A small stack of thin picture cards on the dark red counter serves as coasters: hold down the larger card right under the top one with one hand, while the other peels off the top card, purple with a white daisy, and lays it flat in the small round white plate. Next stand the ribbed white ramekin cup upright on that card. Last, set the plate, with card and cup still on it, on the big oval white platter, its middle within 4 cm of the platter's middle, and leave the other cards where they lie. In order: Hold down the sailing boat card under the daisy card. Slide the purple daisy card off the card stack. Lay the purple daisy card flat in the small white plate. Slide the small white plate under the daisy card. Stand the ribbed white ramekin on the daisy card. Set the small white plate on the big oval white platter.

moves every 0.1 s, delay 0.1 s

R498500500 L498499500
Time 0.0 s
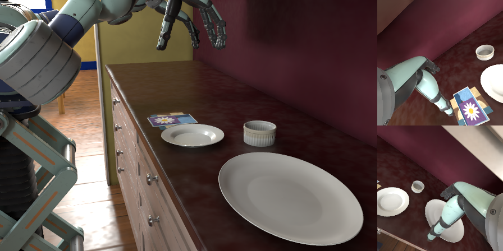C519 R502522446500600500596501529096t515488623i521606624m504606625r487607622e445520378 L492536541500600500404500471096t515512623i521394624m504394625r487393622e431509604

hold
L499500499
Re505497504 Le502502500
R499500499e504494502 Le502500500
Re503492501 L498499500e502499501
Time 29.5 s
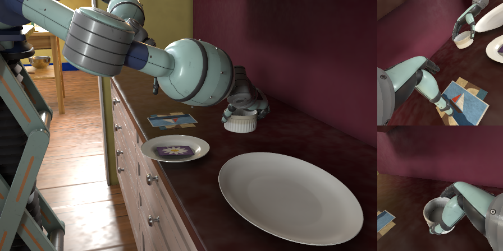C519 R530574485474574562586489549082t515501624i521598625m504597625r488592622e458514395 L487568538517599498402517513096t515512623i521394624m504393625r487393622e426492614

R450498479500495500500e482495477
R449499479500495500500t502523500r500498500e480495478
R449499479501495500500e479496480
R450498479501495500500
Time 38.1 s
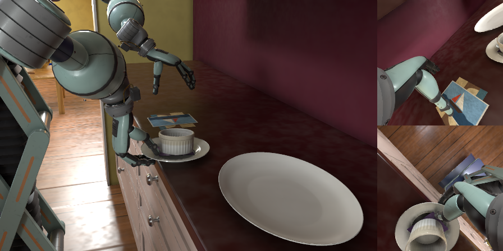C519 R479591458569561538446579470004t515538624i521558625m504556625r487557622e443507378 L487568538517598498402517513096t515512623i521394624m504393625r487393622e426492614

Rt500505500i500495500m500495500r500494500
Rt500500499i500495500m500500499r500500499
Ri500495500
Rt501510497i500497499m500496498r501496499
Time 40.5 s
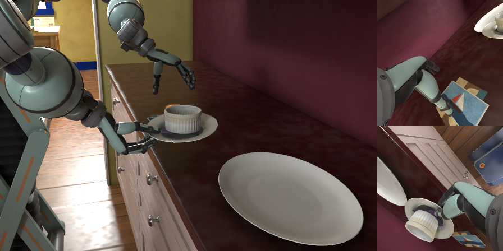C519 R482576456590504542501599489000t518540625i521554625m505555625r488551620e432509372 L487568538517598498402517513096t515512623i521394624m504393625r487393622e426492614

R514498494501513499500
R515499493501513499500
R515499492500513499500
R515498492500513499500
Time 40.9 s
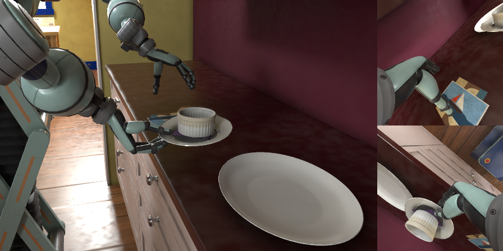C519 R489576452597504522498599489000t517540625i520554625m505554625r488551620e436513376 L487568538517599498402517513096t515512623i521394624m504393625r487393622e426492614

R515498493500513499500t499532484e518509514
R516498493501513499500
R516498493500513499500
R516499493500513499500
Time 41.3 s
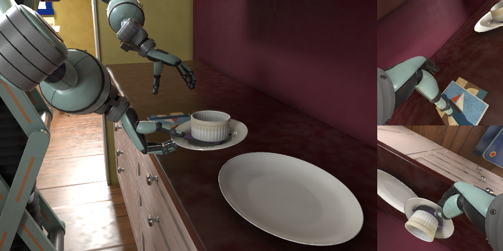C519 R497576448600504503496599490000t517540625i520554625m505555625r488551620e441516380 L487569538517599498402517513096t515512623i521394624m504393625r487393622e426492614

R516498493500514499500
R516498493500514499500
R516498493500513499500
R516498493500513499500
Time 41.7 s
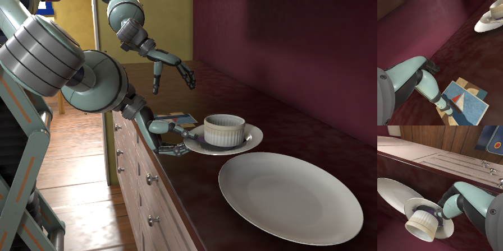C519 R504576445598504483494599491000t517540625i520554625m505555625r488551620e446519384 L487568538517599498402517513096t515512623i521394624m504393625r487393622e426492614

R516498493500513499500
R516498493500513499500t498532484i500485493m500486493
R516498492500513499500
R517498493500513499500
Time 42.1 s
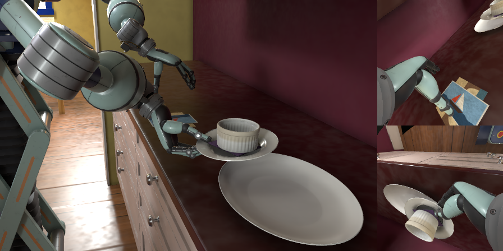C519 R512576441593505465492599493000t516540625i519554625m503554625r488551620e450522389 L487568538517599498402517513096t515512623i521394624m504393625r487393622e426492614

R517498493500513499500
R517498493500513500500
R517498492500513500500
R517498492500513499500
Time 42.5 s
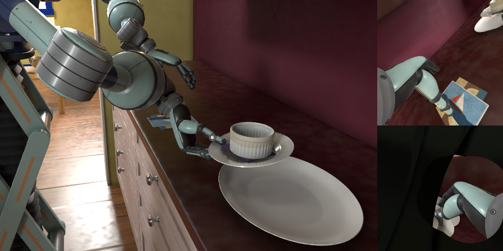C519 R519576437585506447490599495000t516540625i519554625m502554625r488551620e454524395 L487568538517599498402517513096t515512623i521394624m504393625r487393622e426492614

R516498493500513499500
R517497493499513499500t498532484
R517497492499513499500
R517498492500513499500
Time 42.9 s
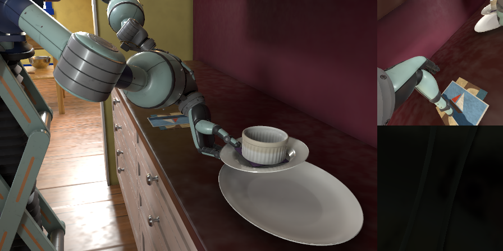C519 R526575434574505433489599496000t515540625i519554625m502554625r488551620e457525400 L487568538517599498402517513096t515512623i521394624m504393625r487393622e426492614

R517498492500513499500
R517497493499513500500
R516497493499512500500t497532484
R512498494500509499500
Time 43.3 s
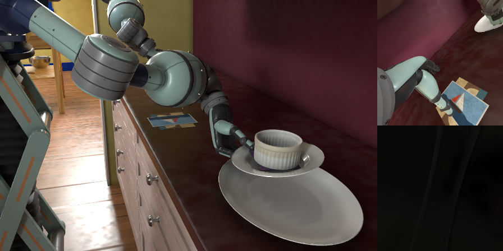C519 R533575430560506420488599498000t515540625i519554625m502554625r488551620e462526407 L487568537517599498402517513096t515512623i521394624m504393625r487393622e426492614

R508498496500506499500
R503497498499504499500
R499498499
R498498499
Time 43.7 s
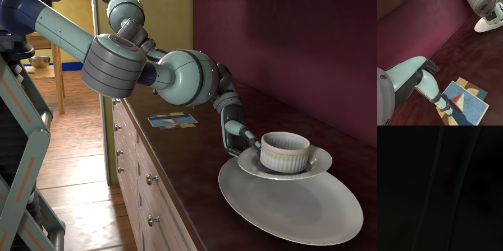C519 R537575428553506415488599500000t515540625i519554625m502554625r488551620e464527412 L487568537517599498402517513096t515512623i521394624m504393625r487393622e426492614

hold
Rt496532484m503486493
hold
hold
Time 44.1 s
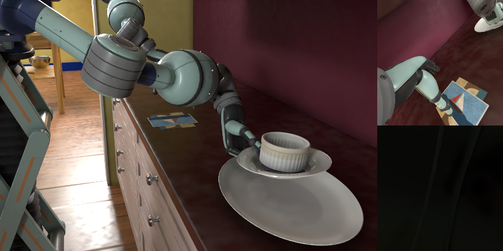C519 R537575428553506415488599500000t514539625i520552624m509555626r488552620e464527412 L487568538517599498402517513096t515512623i521394624m504393625r487393622e426492614

R498500500500500500500i500488495m496487493
R498502500501500501500
R498504500503500502500m497486493r500497499
R498506500505500503500
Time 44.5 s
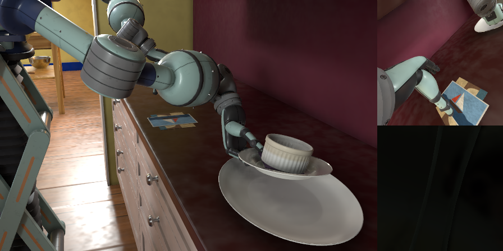C519 R537577428553508415487599502000t511540625i520553625m505555625r488553620e464527412 L487568538517599498402517513096t515512623i521394624m504393625r487393622e426492614

R498507499506500504500t501532484m499485493
R498507499507500504500
R498506499508500504500
R499505499508500505500t504532485
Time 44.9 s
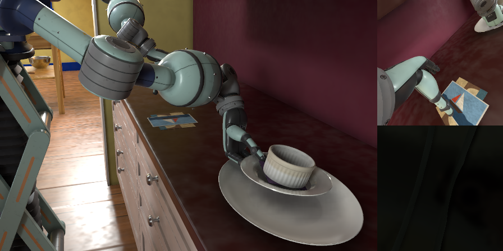C519 R537581428551523417480597514000t510540625i520553625m501554625r488552620e463527410 L487568538517599498402517513096t515512623i521394624m504393625r487393622e426492614

R499503499508499506500
R498500499510500506500
R498499499510500506500
R499500498510500506500
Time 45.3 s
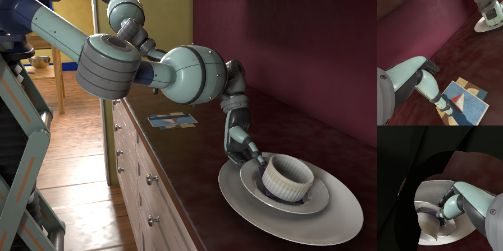C519 R537583428549539422470591528000t511540625i520553625m501553625r488551620e462526408 L487568538517599498402517513096t515512623i521394624m504393625r487393622e426492614

R499500498511501505500t505532484m504487493
R499500498512502504500
R499500498512502504500
R499501498512502503500
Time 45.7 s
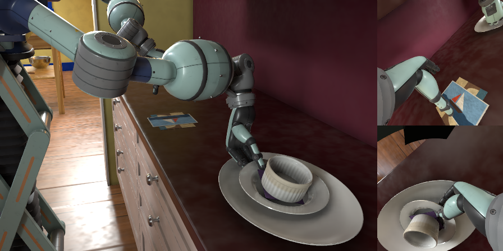C519 R537584428544555429465583543000t512541624i520554625m503553625r488552620e461525405 L487568538517599498402517513096t515512623i521394624m504393625r487393622e426492614

R498501498512503503500t504530485i500485493r501497499
R498501497512503503500t503523490i500488495m501490495
R499500497509502503500t501508497i500496498m501496498r500498499
R499500498506501502500t500499500i499500500m500500499r500499499
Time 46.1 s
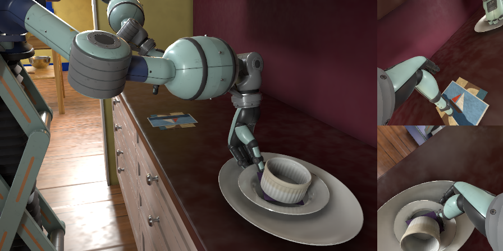C519 R537585427539568438463574557000t512541624i521555625m503554626r488554621e460525403 L487568538517598498402517513096t515512623i521394624m504393625r487393622e426492614

Ri499501500m500500499r500499499
Ri499501500m500500499r500500499
R498498500t500500499i500501500m500500499
R497498501t500498500i500503500m500502500r500502499
R496497503t501492500i500507500m500506500r500505499
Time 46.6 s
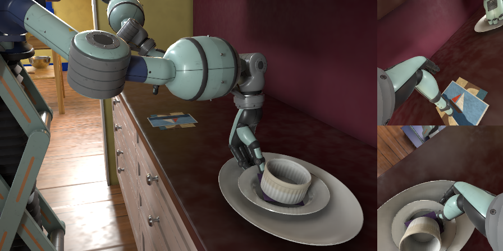C519 R537586427538570439463572559003t512539624i520557626m503556625r487556621e460525403 L487568538517599498402517513096t515512623i521394624m504393625r487393622e426492614

R495496505t502492500i501506500m501507500r500506500e508499512
R494494507t503495500m502506499r500507500
R493493508t502499500i501501500
R491494509r501503500
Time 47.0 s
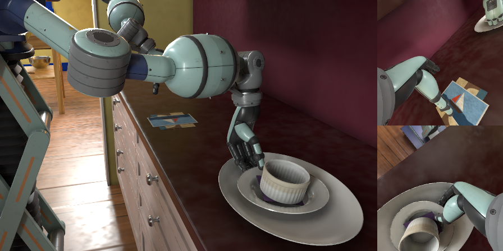C519 R536584430538569439463572559018t514531624i521564626m504564625r487564621e460524402 L487568538517598498402517513096t515512623i521394624m504393625r487393622e426492614

R491492509t501498500i500502500m501502500r500502501
R490489512499500499500t501494500i500505499m500504500r500504501
R489485514498500498500t501491500i500509500m499507501r500507500
R487481518496500497500t500490500i500510500m499508500r500509500
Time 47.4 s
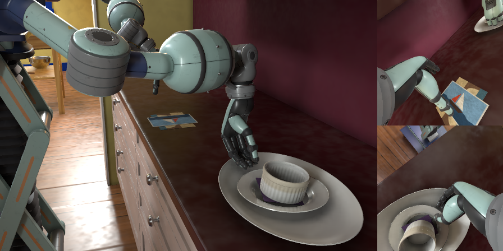C519 R532581435539568438464573558024t515528624i521567625m505567625r487567622e460523402 L487568538517599498402517513096t515512623i521394624m504393625r487393622e426492614

R485478522494501497500i500506500r500506500
R482480527494501497500
R479484530495500497500t500498500
R476488533495500497500
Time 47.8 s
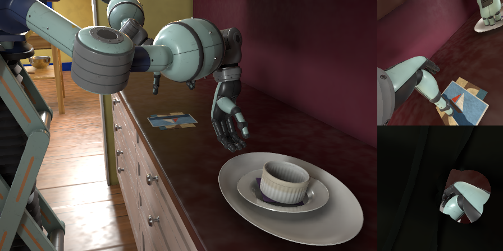C519 R526572445542562433467579552039t515520624i521574625m504574625r488575622e462523406 L487568538517599498402517513096t515512623i521394624m504393625r487393622e426492614

R476491534496500497500
R480494528497500498500
R486496520
R492497511
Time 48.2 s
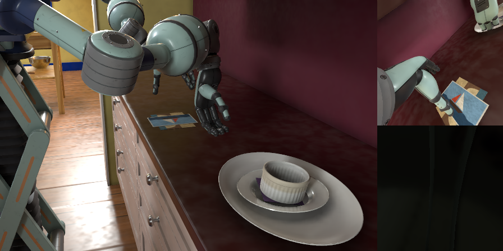C519 R518569458544556430470583548040t515520624i521574625m504574625r488575622e465526412 L487568538517598498402517513096t515512623i521394624m504393625r487393622e426492614

hold
R498500500500500500500
R498500499
hold
